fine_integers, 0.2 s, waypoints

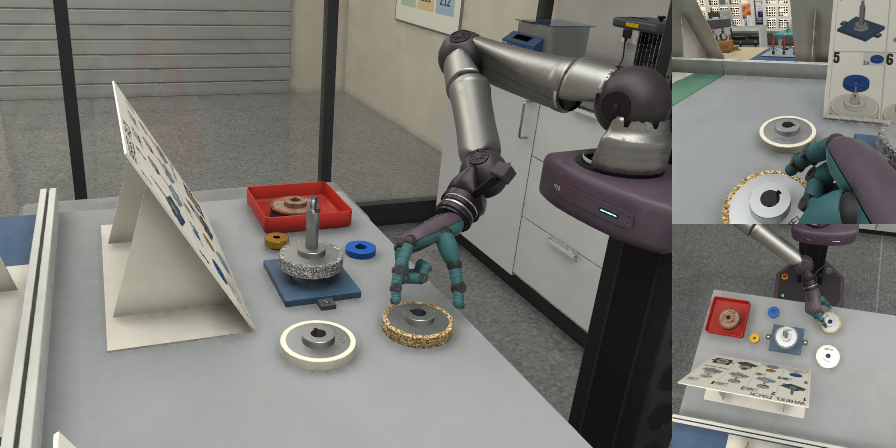R 460 76 40, 23 60 -76, 97 -17 15, 56, tips 15 -2 124, 15 95 126, 6 43 74, -10 40 66, -21 39 59. Base. Camera 935 792 504, -38 -84 -39, -92 40 5
46010,7650,3958,-20069,-17815,-8667,5628,1483,-198,12434,1503,9539,12556,633,4321,7387,-969,4036,6612,-2120,3898,5939,0,0,0

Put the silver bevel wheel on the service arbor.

46574,9106,2093,-20087,-17812,-8660,5630,1425,-286,12431,1476,9568,12549,635,4322,7398,-971,4037,6584,-2098,3900,5941,12,2,0
